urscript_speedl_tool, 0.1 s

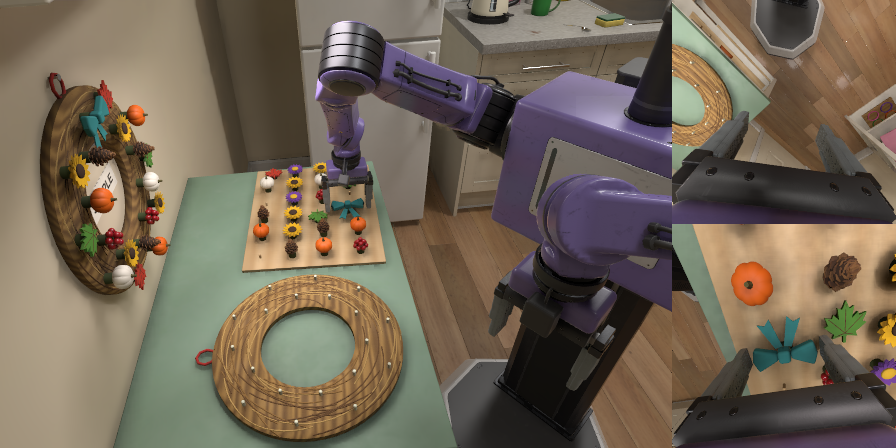R -1 702 917, 0 100 0, -99 0 -10, 94. L 225 485 327, 0 100 0, 67 0 -74, 94. Base. Camera 738, -3 64 77, 100 5 0

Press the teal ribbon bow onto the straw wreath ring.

speedl(in_tool([-0.001, 0.000, -0.008, 0.00, 0.00, 0.00]), a=5) # right
rq_move(109) # right
speedl(in_tool([0.000, 0.000, 0.000, 0.00, 0.00, 0.00]), a=5) # left
rq_move(0) # left
set_base([0.000, 0.000, 0.00])
